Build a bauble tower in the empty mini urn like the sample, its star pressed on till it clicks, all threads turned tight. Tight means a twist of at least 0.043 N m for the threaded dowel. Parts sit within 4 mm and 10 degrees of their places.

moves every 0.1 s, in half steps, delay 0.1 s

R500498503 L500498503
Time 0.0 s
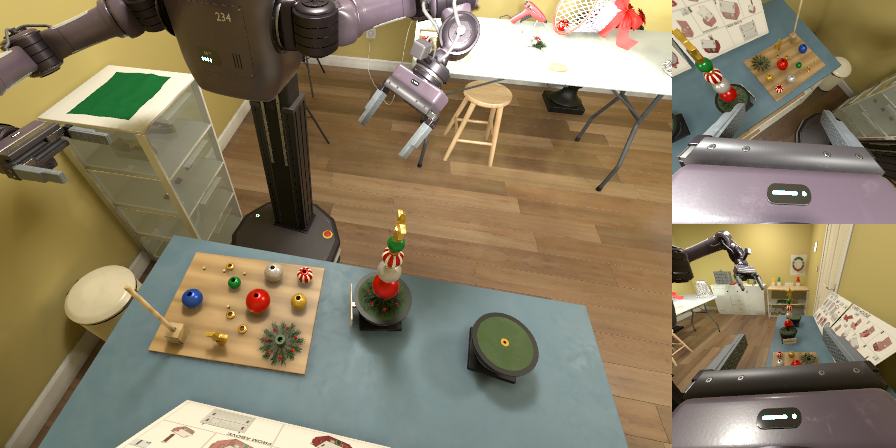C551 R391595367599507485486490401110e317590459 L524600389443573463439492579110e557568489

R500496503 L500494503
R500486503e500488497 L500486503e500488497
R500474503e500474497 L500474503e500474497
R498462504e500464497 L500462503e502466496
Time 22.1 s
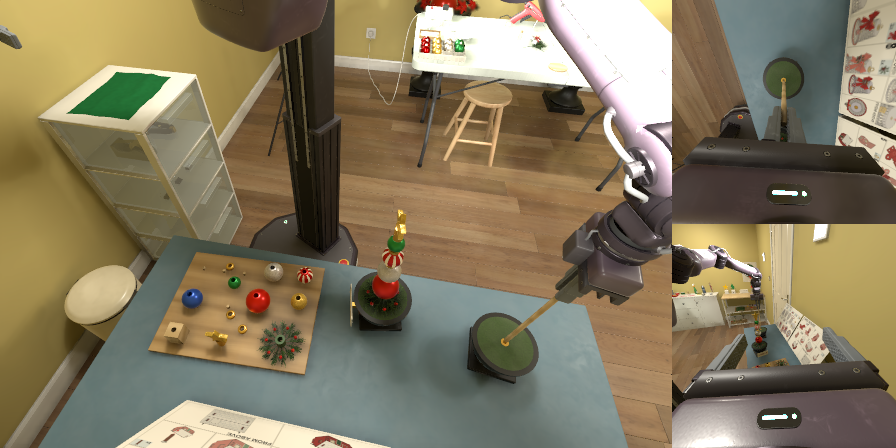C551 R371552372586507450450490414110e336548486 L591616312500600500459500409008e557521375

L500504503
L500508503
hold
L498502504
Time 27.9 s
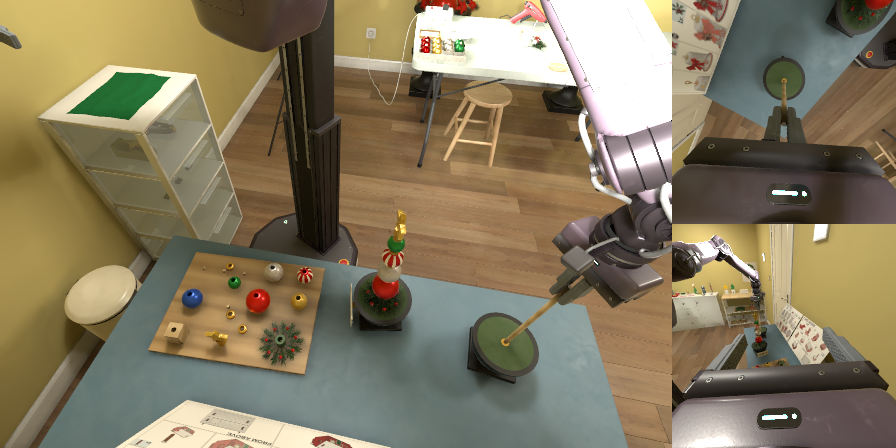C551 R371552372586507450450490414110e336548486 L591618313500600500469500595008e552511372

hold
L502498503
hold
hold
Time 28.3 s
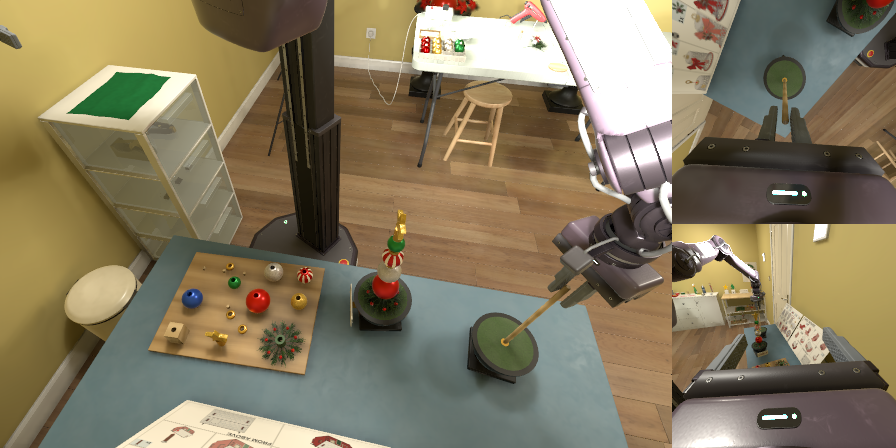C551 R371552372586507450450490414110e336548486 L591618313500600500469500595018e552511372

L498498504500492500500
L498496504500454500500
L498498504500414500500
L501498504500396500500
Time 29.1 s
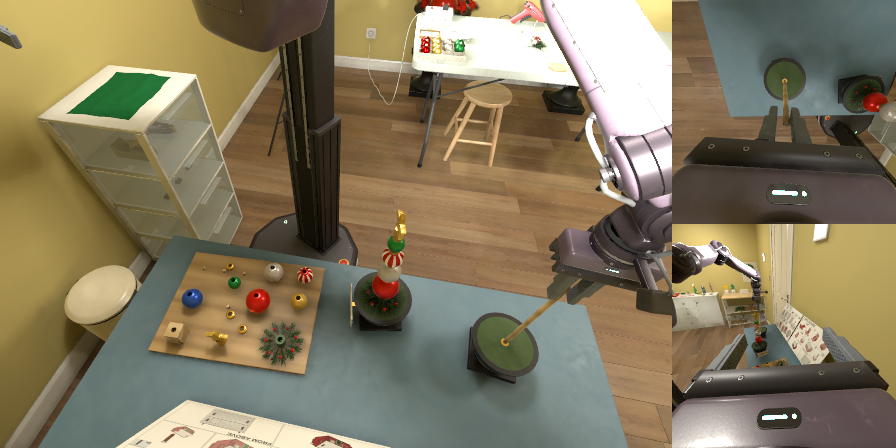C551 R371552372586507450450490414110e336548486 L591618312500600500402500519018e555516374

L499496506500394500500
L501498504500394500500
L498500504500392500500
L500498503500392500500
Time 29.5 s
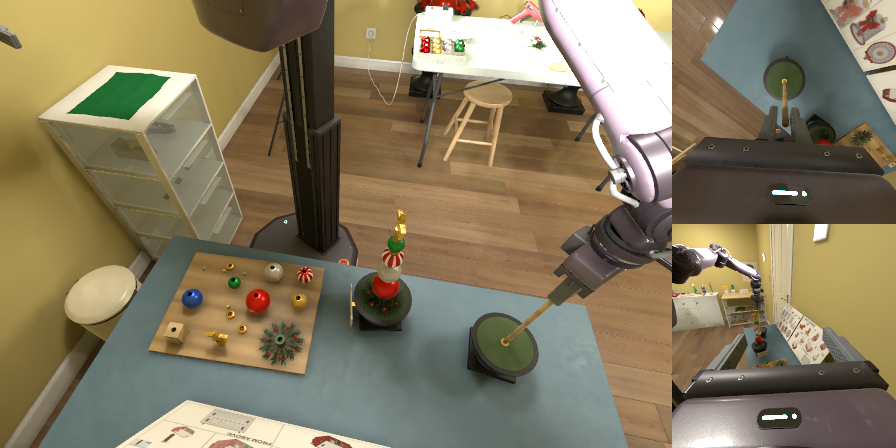C551 R371552372586507450450490414110e336548486 L591618313500600500419500442018e556519375

L500498503500392500500
L498498504500392500500
L499498506500394500500
L499498506500394500500
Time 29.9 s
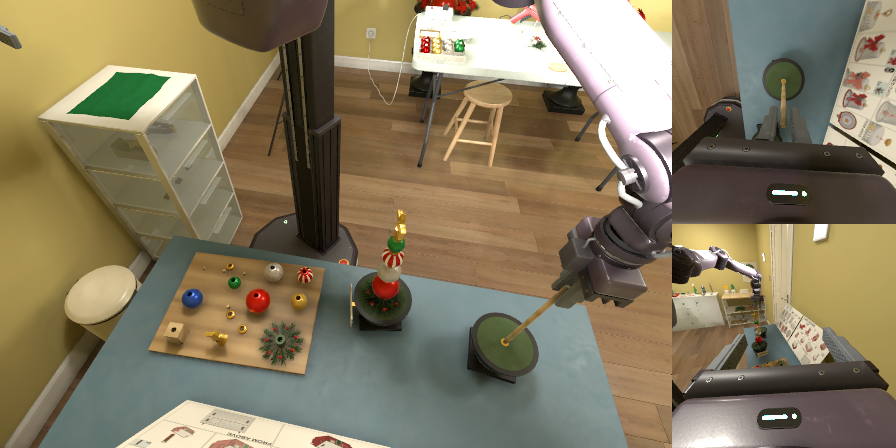C551 R371552372586507450450490414110e336548486 L591618312500600500488500401018e557522375

L500498503500392500500
L500498503500392500500
L500498503500392500500e499520496
L499498506501392502500
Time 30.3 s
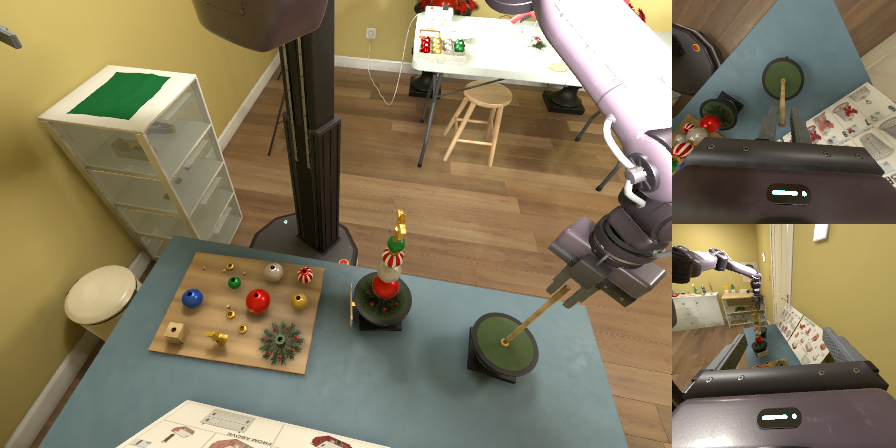C551 R371552372586507450450490414110e336548486 L591618313500600500564500423018e558524376

L498498504500394500500
L501498504502394499500
L500496503500392500500
L500498503500392500500
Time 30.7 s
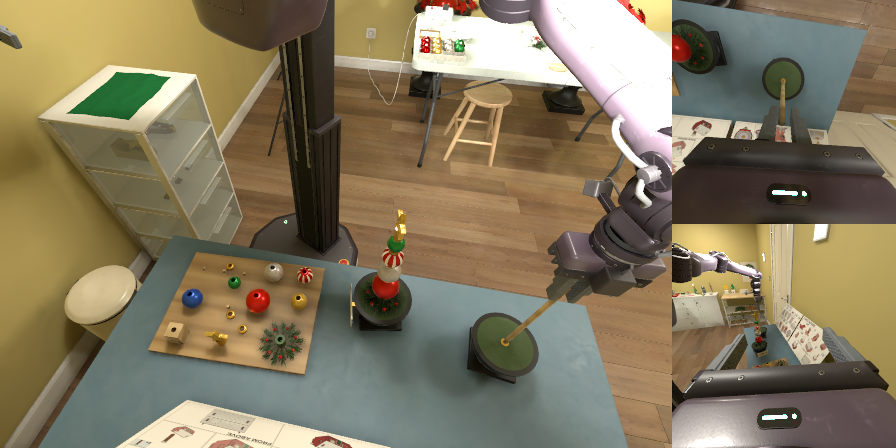C551 R371552372586507450450490414110e336548486 L591618312500600500600500494018e558527376

L498498504500400500500
L498498504500438500500
L501498504498478501500
hold
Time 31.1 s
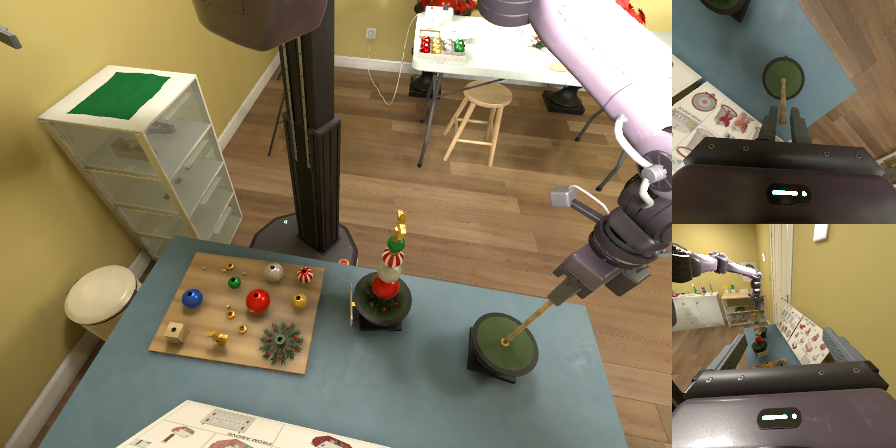C551 R371552372586507450450490414110e336548486 L591618313500600500586500550018e558528376

L498498504500500500489
hold
hold
hold
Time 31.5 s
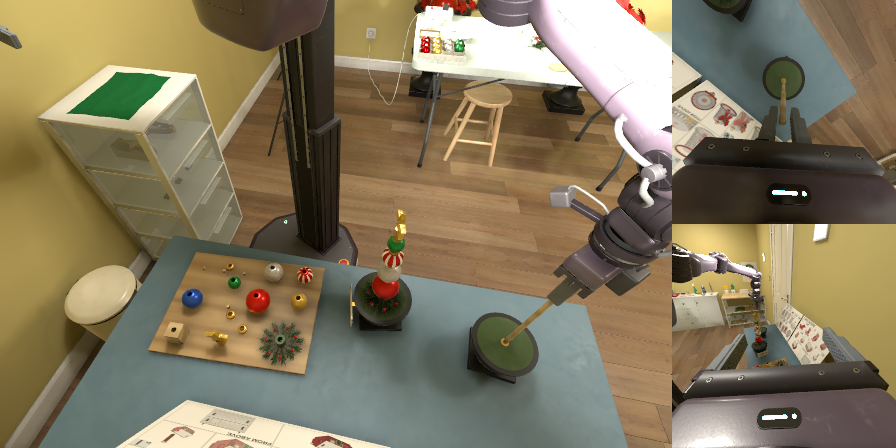C551 R371552372586507450450490414110e336548486 L591618313500600500586500551018e558528376

hold
hold
hold
L501496504500500500497
hold
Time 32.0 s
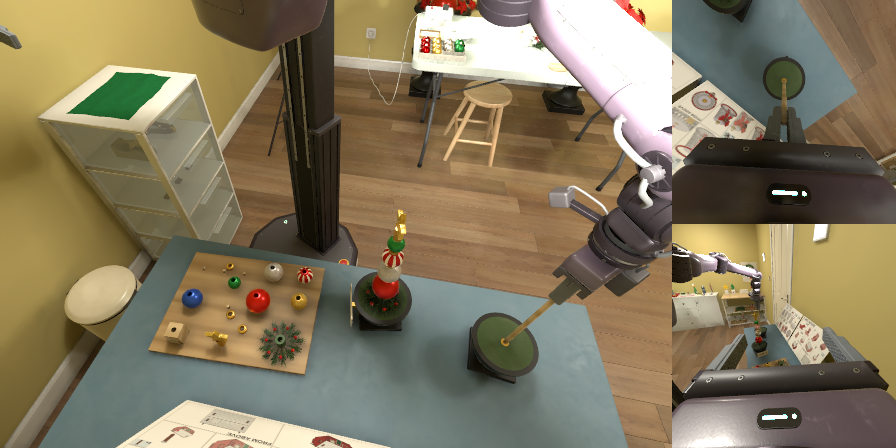C551 R371552372586507450450490414110e336548486 L591618312500600500586500551008e558528376

hold
L501496504498546501500
L501496504498592501500
L501498504499606498500
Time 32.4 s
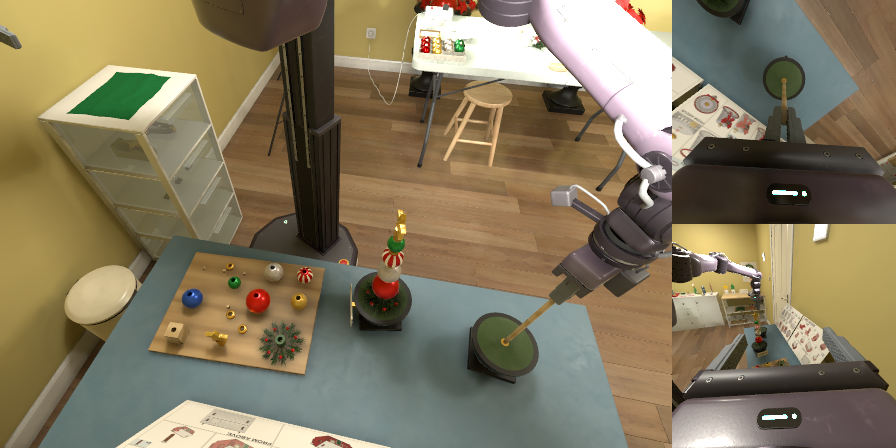C551 R371552372586507450450490414110e336548486 L591618312500600500592500538008e558528376

L501498504499608498500e498498497
L501498504500608500500
L501496504500608500500
L502496506499608498500
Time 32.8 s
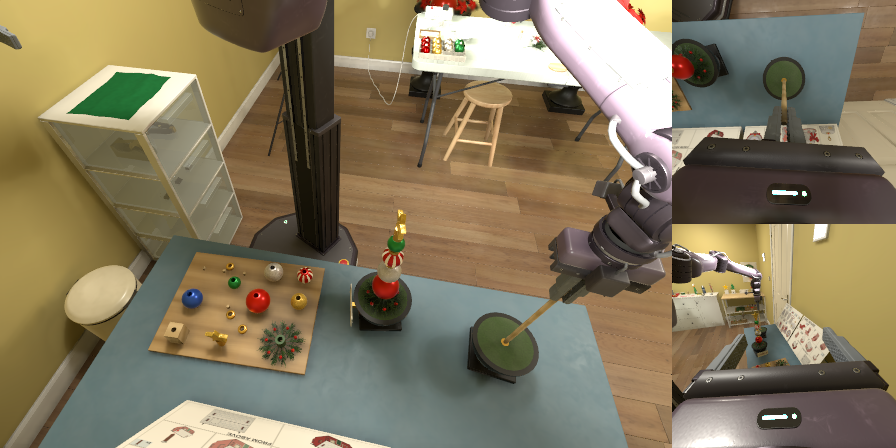C551 R371553372586507450450491414110e336548486 L591618312500600500591500459008e558526376

L502496506499606498500
L504496505499606498500e495502494
L502498503500608500500
L501498502499608498500
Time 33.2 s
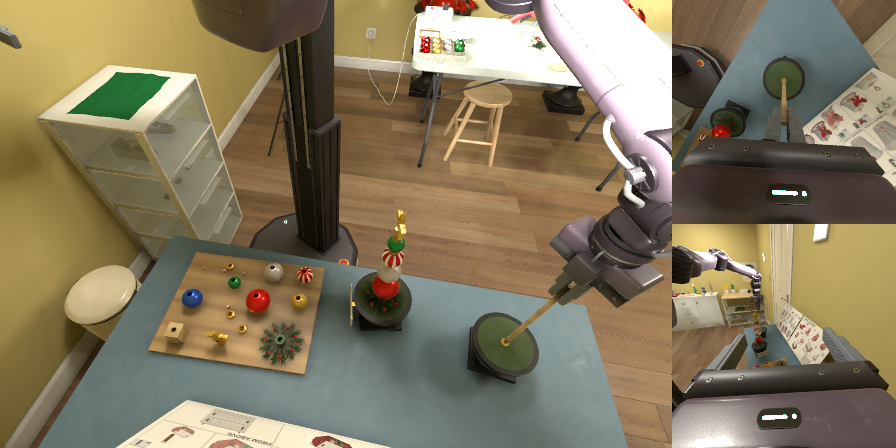C551 R371552372586507450450490414110e336548486 L591618313500600500533500405008e558524376

L501496504499608498500
L501496504499608498500
L501496504499608498500
L501496504500608500500
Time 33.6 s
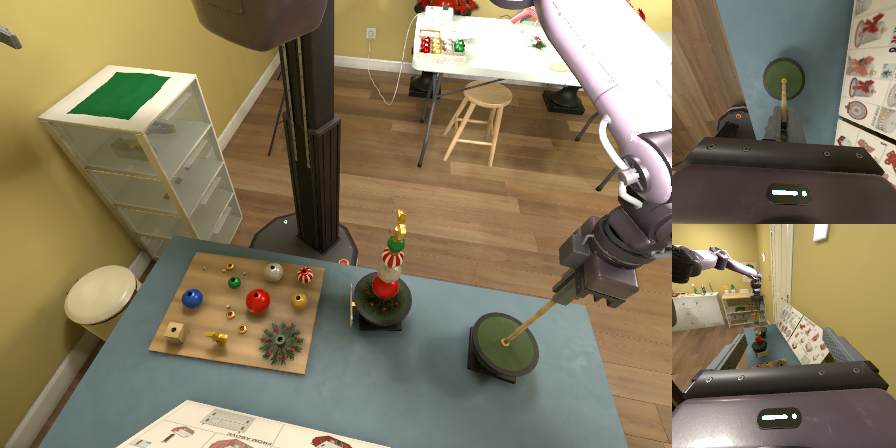C551 R371553372586507450450490414110e336548486 L591618313500600500453500412008e557522375

L500496503500608500500
L500496503500608500500
L500496503499608498500
L500496503499606498500
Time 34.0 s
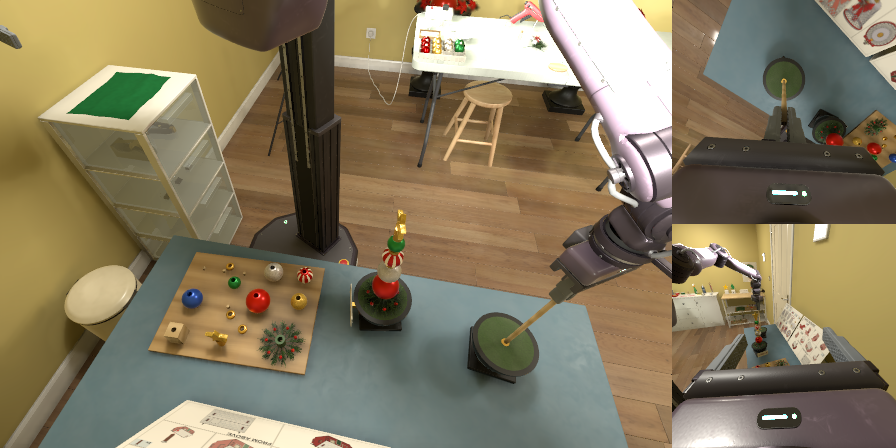C551 R371552372586507450450490414110e336548486 L591618313500600500403500475008e556519375

L500496503499606498500e494490495
L502496503500608500500
L502496503500608500500
L500496503499606498500
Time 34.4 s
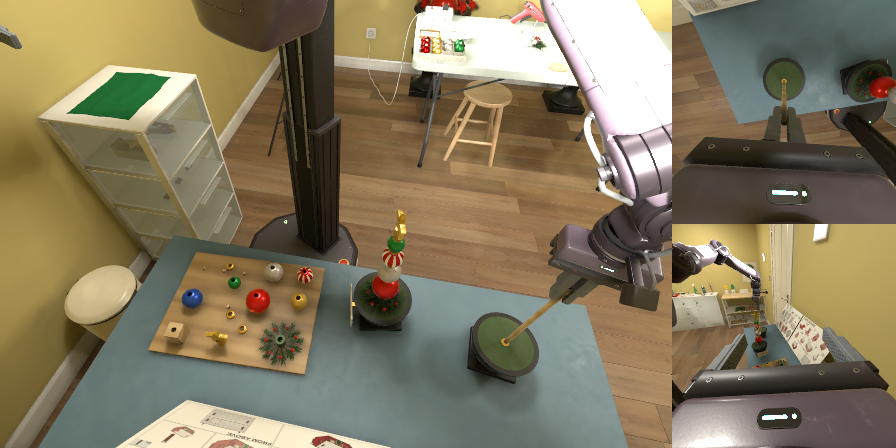C551 R371553372586507450450490414110e336548486 L591618313500600500416500554008e555515374

L500496503499600498500
L500496503499562498500
L500496503500520500500
hold
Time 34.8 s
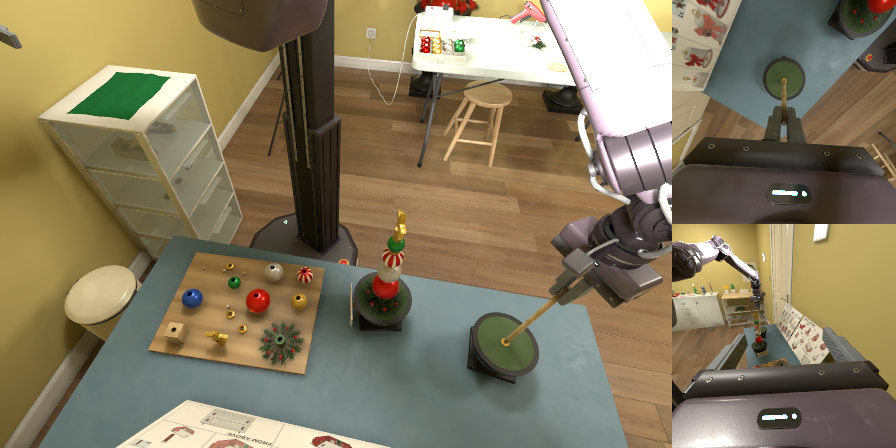C551 R371552372586507450450490414110e336548486 L591619313500600500468500595008e552511372

hold
L500496503497500500510
hold
L501496502500500500500
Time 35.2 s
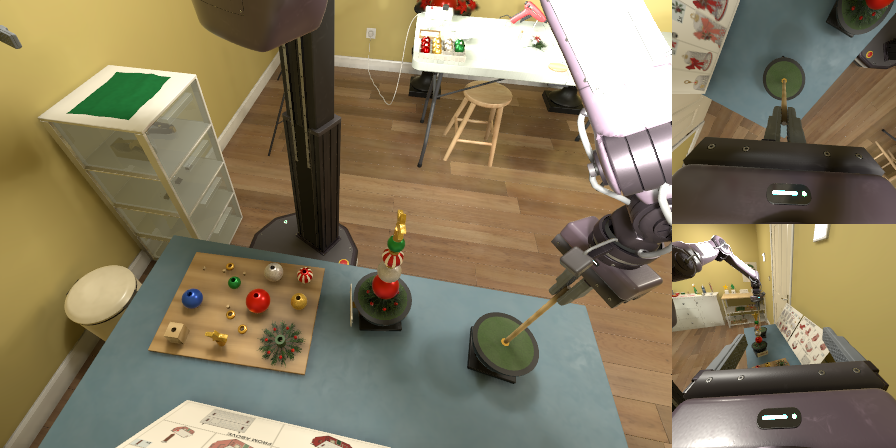C551 R371552372586507450450490414110e336548486 L591619313500600500469500595008e552511372

hold
L499500506500492500500
L499498506500454500500
L499498506500414500500
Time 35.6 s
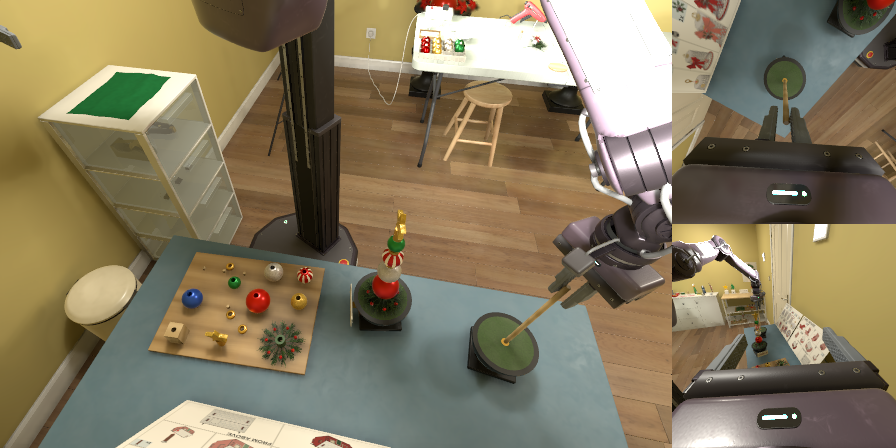C551 R371553372586507450450490414110e336548486 L591618312500600500467500594018e552512372

L499498506500396500500
L501498504500392500500e513526508
L500498503500392500500
L498498504500394500500
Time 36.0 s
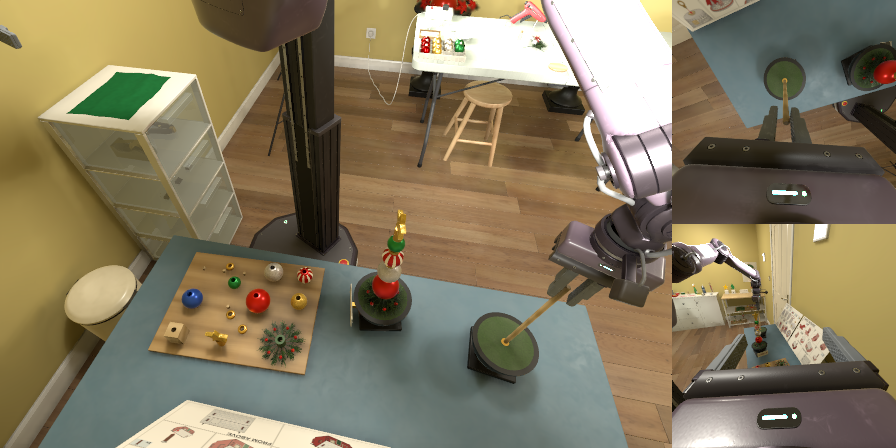C551 R371552372586507450450490414110e336548486 L591618313500600500412500548018e555515374

L499498506500394500500
L498498504500392500500
L498498504500392500500
L501498504500392500500
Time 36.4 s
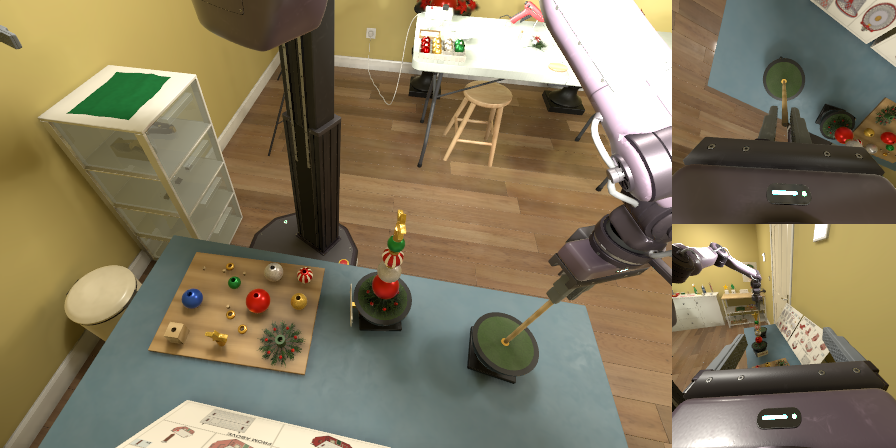C551 R371553372586507450450490414110e336548486 L591618313500600500405500469018e556519375

L501498504500394500500
L500498503502392499500
L500498503500392500500
L498498504500394500500
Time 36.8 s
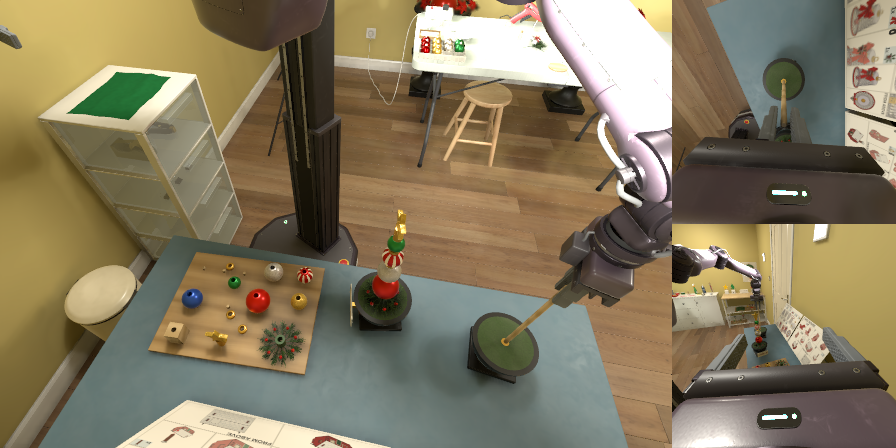C551 R371552373586507450450490414110e336548486 L591618312500600500458500409018e557522375

L499498506500392500500e503518500
L499498506500392500500
L500498503500392500500
L500498503500392500500
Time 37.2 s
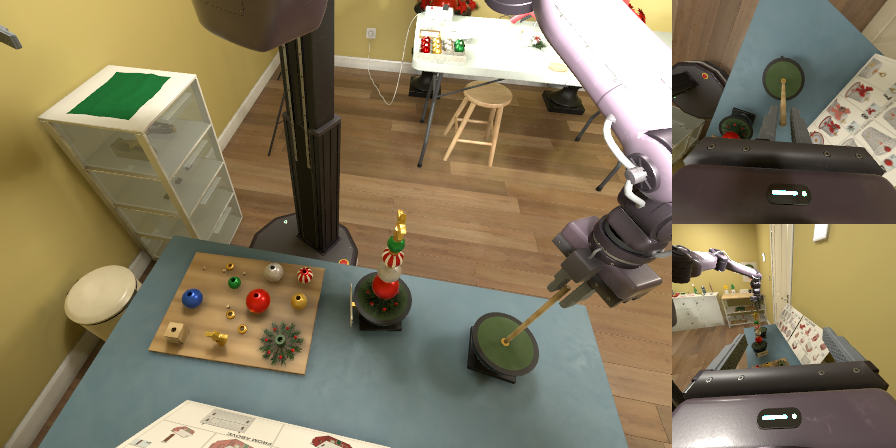C551 R371553372586507450450490414110e336548486 L591618313500600500538500407018e558524376

L500498503500392500500
L501498504500392500500
L499498506500394500500
L498498504501394502500
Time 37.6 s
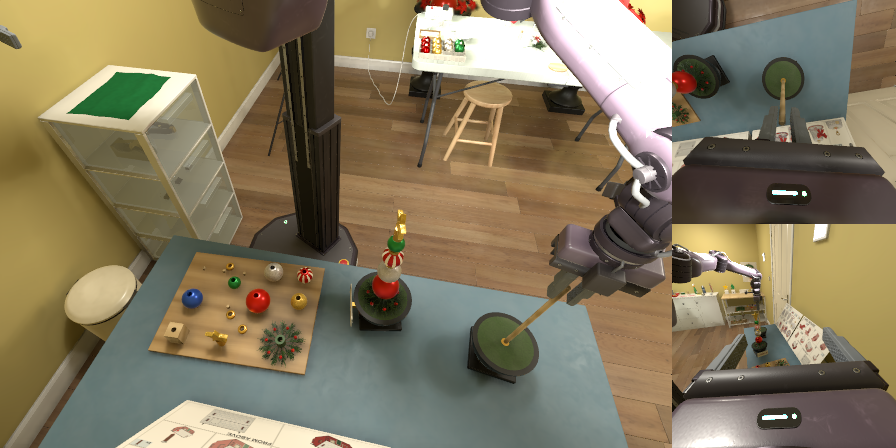C551 R371552372586507450450490414110e336548486 L591618312500600500594500465018e558526376

L500498503500392500500
L500498503500400500500
L498498504500438500500
L498498504500478500500
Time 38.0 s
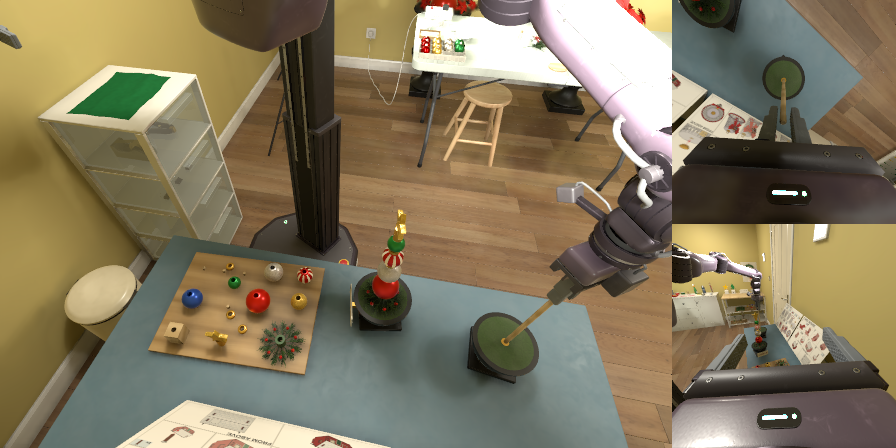C551 R371552372586507450450490414110e336548486 L591618313500600500591500542018e558528376

hold
L500496503498500501489
hold
hold
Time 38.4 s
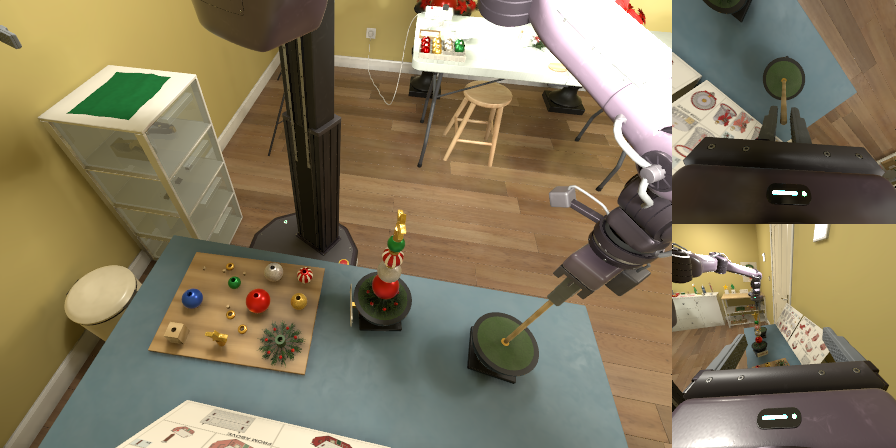C551 R371552372586507450450490414110e336548486 L591618312500600500586500551018e558528376

hold
hold
hold
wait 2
L501498504500546500500
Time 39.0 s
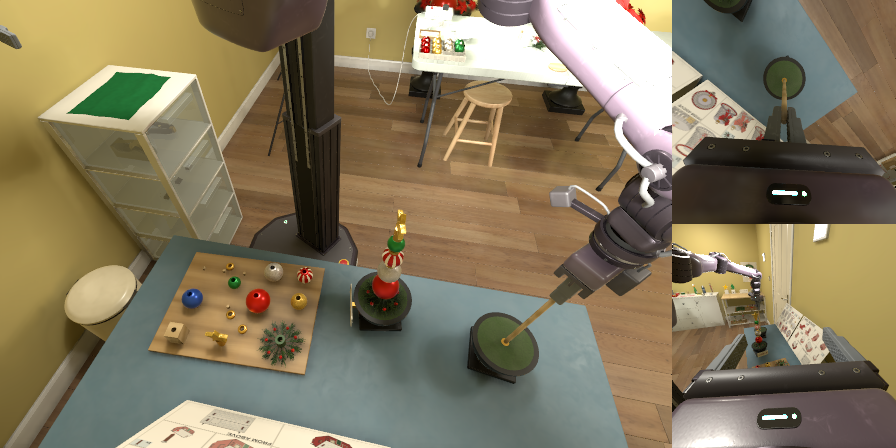C551 R371552372586507450450490414110e336548486 L591618312500600500586500551008e558528376

L501498504500592500500e497502492
L499498506500608500500
L501498504500608500500
L501498504500608500500
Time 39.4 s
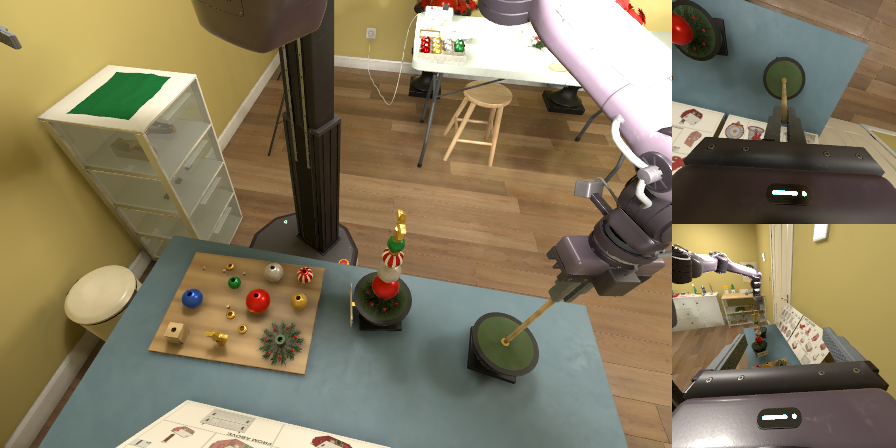C551 R371553372586507450450490414110e336549486 L591618312500600500599500488008e558527376

L501498504498608501500
L502498506498608501500
L501498504499608498500
L501498504499606498500e496502495
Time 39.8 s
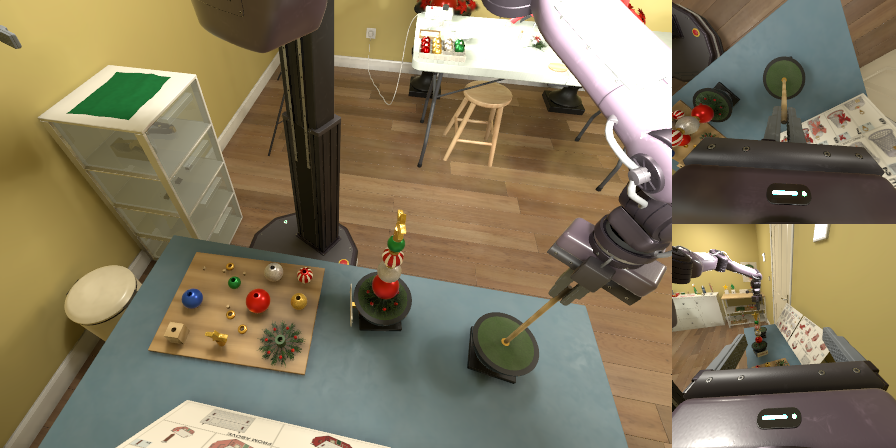C551 R371552372586507450450490414110e336549486 L591618312499600500559500419008e558525376

L502498503500606500500
L502498503500608500500
L502498503499610498500
L500498503499608498500
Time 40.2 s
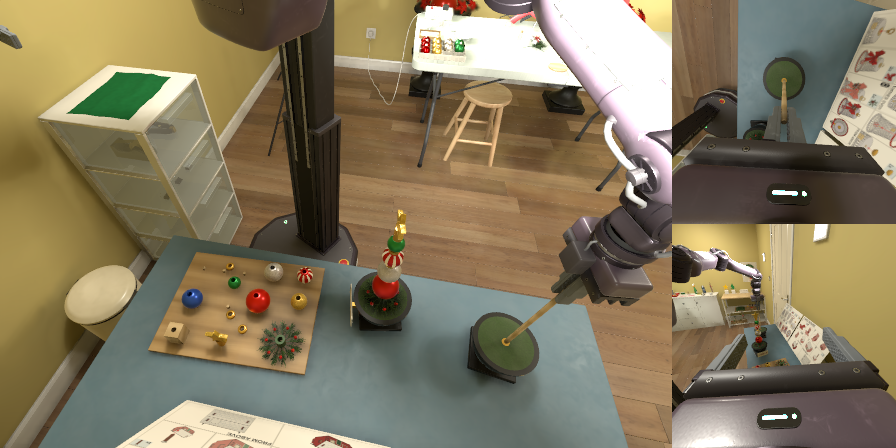C551 R371553372586507450450490414110e336548486 L591618313500600501481501402008e557524375

L500498503500606500500
L501498502500608500500
L500498503500608500500
L500498503499608498500
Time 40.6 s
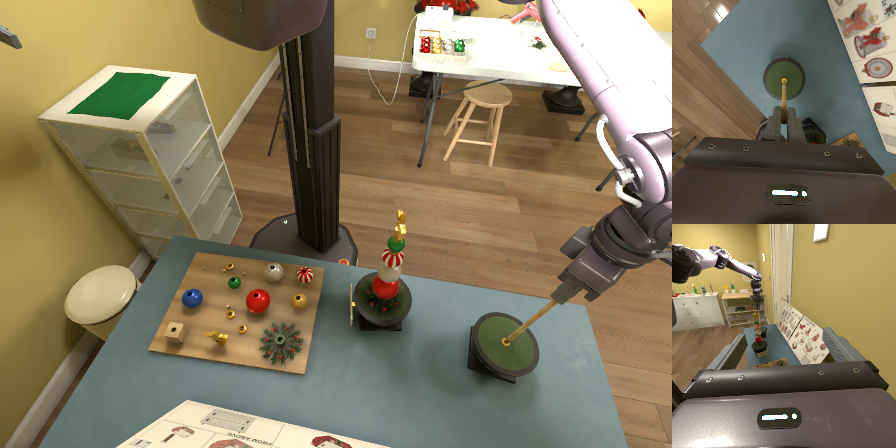C551 R371552372586507450450490414110e336548486 L591618313500600501415500447008e557521375

L500498503497608500500
L501498502500608500500
L501498502500606500500
L501498502499606498500
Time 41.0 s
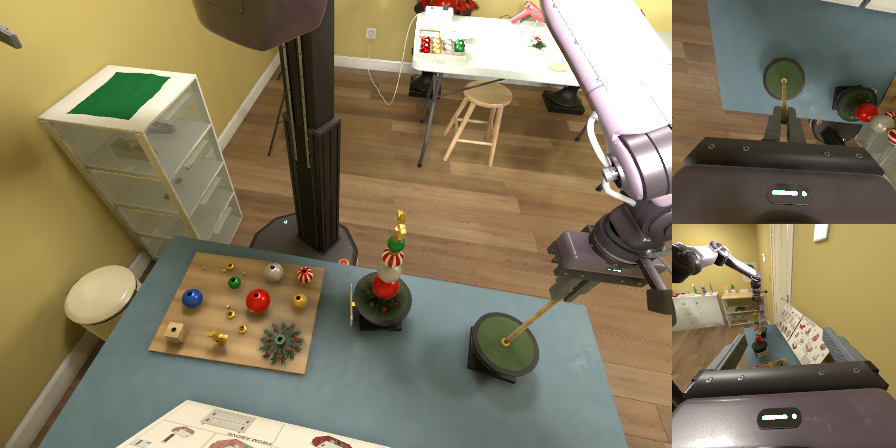C551 R371552373586507450450490414110e336548486 L591618313500600500403500526008e556517374

L500498503499608498500e493490493
L501498502499608498500
L501498502500600500500
L500498503500562500500
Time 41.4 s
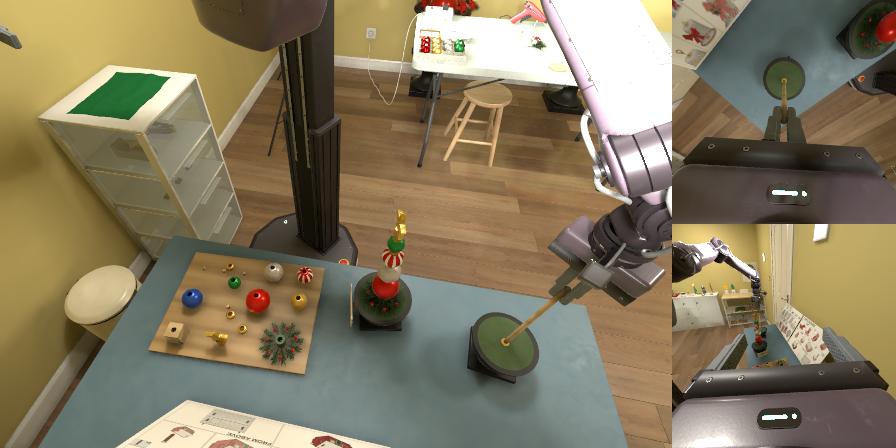C551 R371552372586507450450490414110e336548486 L591618313500600500452500588008e554514373

hold
hold
hold
L500496503499500498510
hold
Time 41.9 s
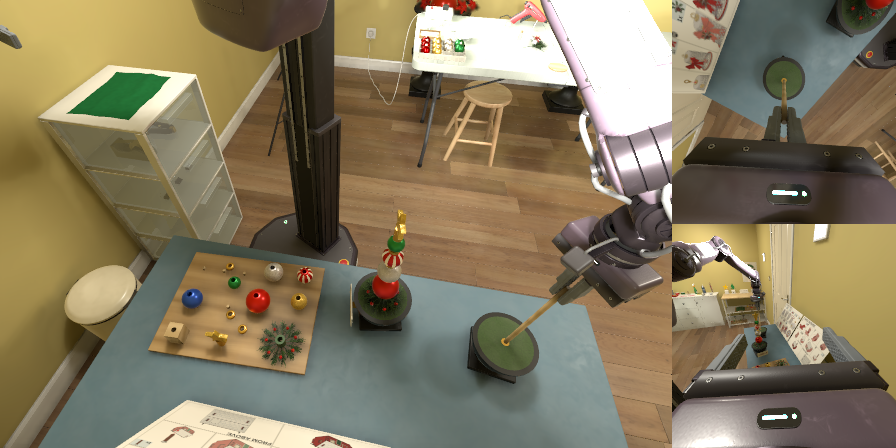C551 R371552372586507450450490414110e336548486 L591618313500600500468500595008e553512372

hold
L500496503498500501500
hold
hold
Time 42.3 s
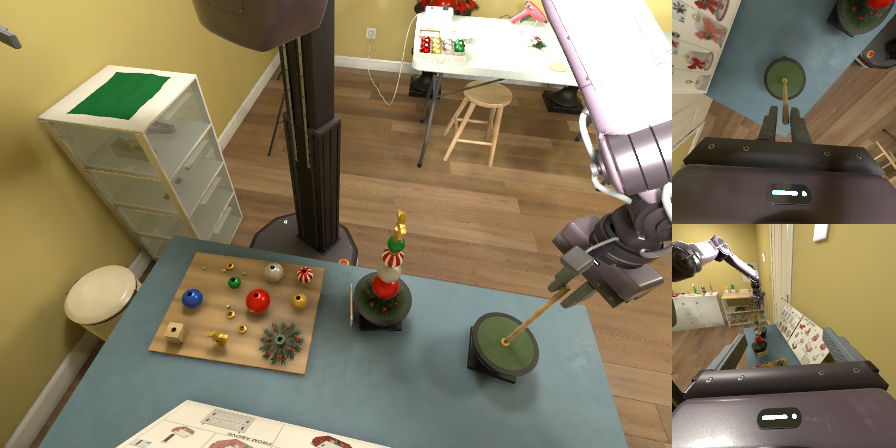C551 R371552372586507450450490414110e336548486 L591618312500600500469500595018e553512372

L501500504500476500500
L500500503500432500500
L500498503500402500500
L501496504500394500500
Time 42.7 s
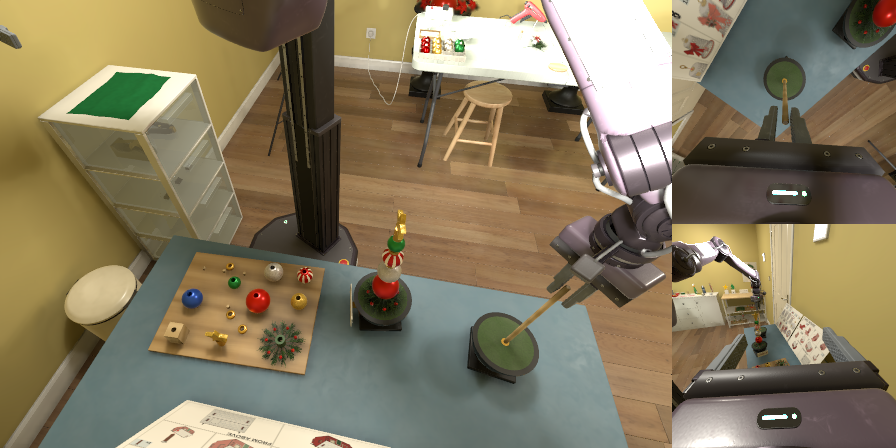C551 R371552372586507450450490414110e336548486 L591618312500600500447500585018e554513373

L499498506500392500500
L498498504500392500500
L500498503500392500500
L499498506500392500500
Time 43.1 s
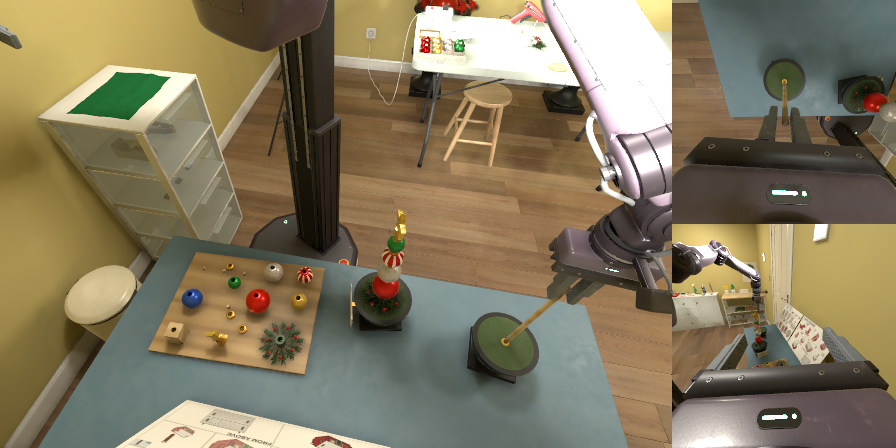C551 R371552372586507450450490414110e336548486 L591618312500600500402500519018e556517374

L499498506500394500500
L501498504500394500500
L500498503500392500500
L500498503500392500500
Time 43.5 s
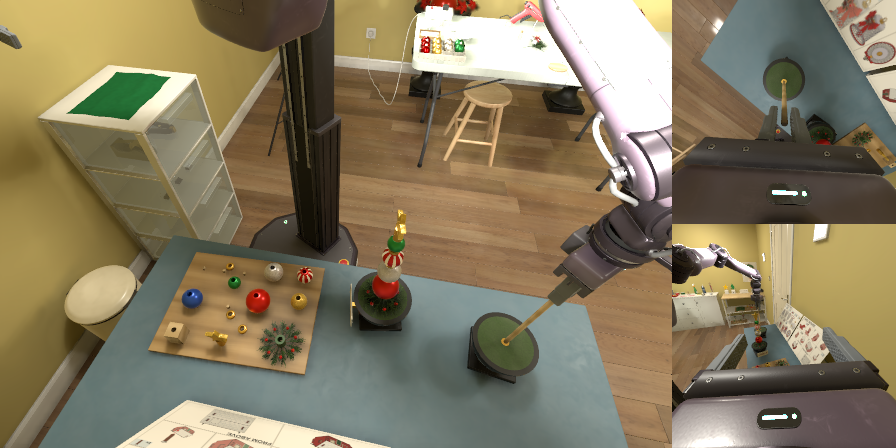C551 R371552372586507450450490414110e336548486 L591618313500600500419500442018e557520375

L498498504501392502500
L498498504500392500500e500524497
L499500506500394500500
L501498504500392500500
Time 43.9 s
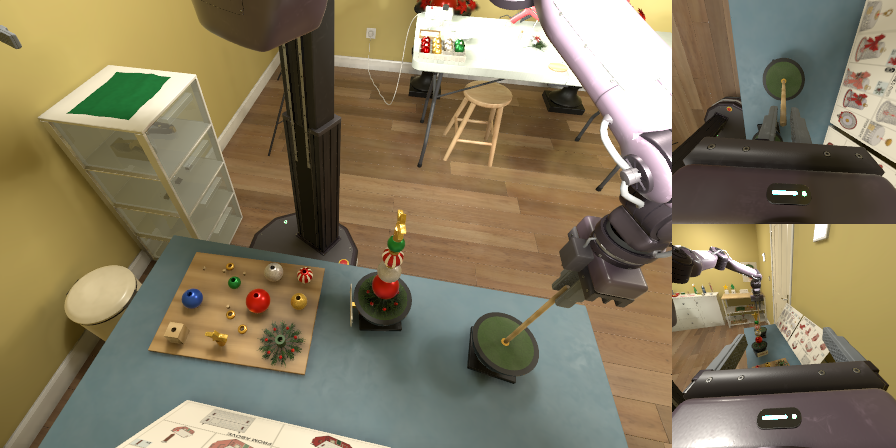C551 R371553372586507450450490414110e336548486 L591618312500600500488500401018e558523375

L501498504500392500500
L498498504500394500500
L498496504500394500500
L500498503500392500500
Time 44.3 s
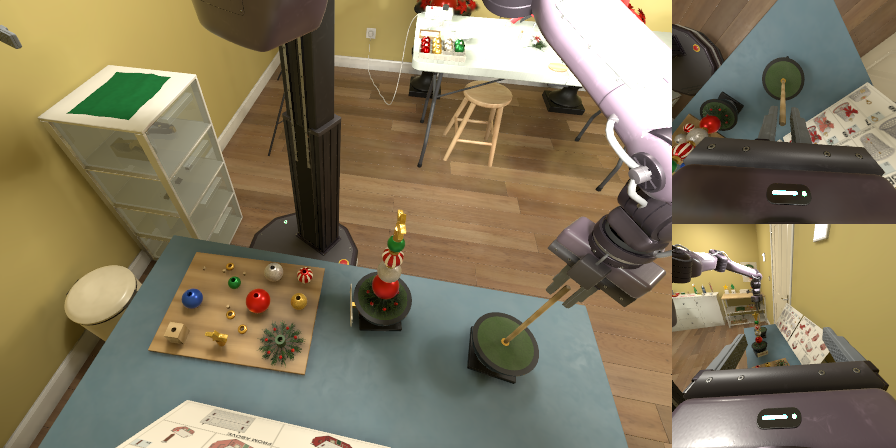C551 R371552372586507450450490414110e336548486 L591618313500600500564500423018e558525376

L501498504500392500500
L499498506501392502500
L500498503500392500500
L500498503500392500500
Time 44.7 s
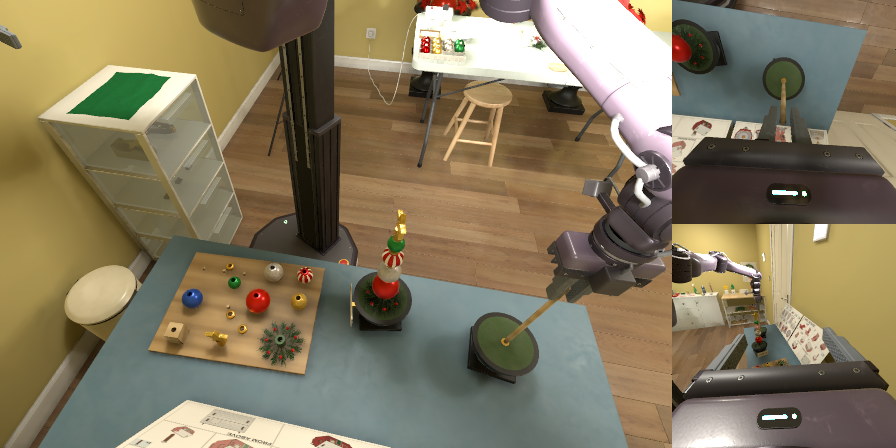C551 R371552372586507450450490414110e336548486 L591618313500600500600500494018e558527376

L498498504500416500500
L498498504500460500500
hold
hold
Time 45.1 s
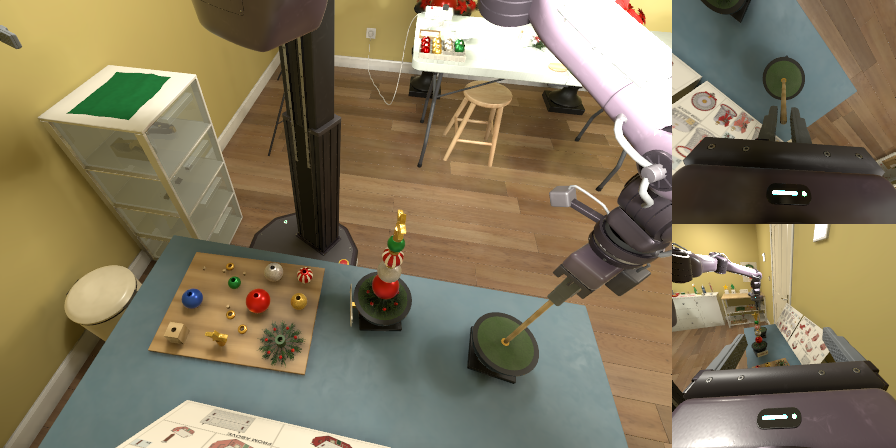C551 R371552372586507450450490414110e336548486 L591618313500600500586500551018e558528376

L500498503498502501489
hold
L500498503500500500500
hold
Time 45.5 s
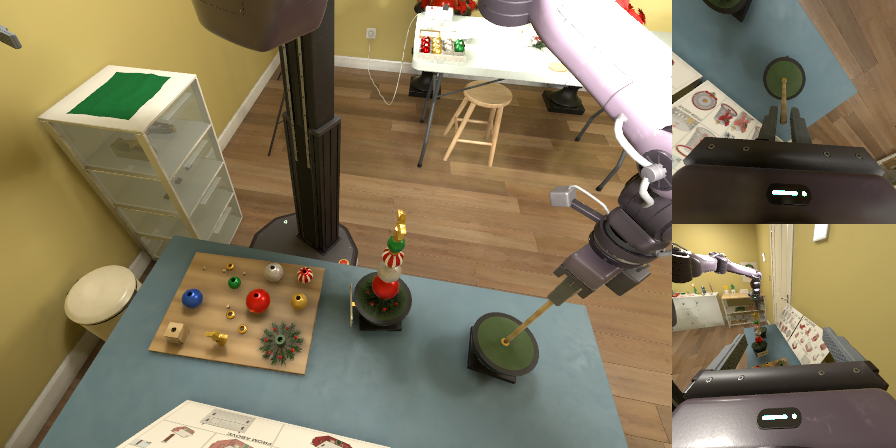C551 R371552372586507450450490414110e336548486 L591618313500600500586500551018e558528376

hold
hold
hold
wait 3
L501496504500546500500
